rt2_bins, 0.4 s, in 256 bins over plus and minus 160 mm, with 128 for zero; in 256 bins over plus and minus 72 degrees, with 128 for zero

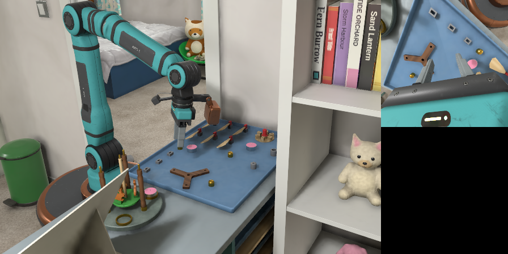R 556 -130 880, -10 -11 -99, -70 72 -1, 54. Camera 1266 -1148 1494, -49 76 -42, 85 52 -6

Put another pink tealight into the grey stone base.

0 120 184 108 134 120 110 131
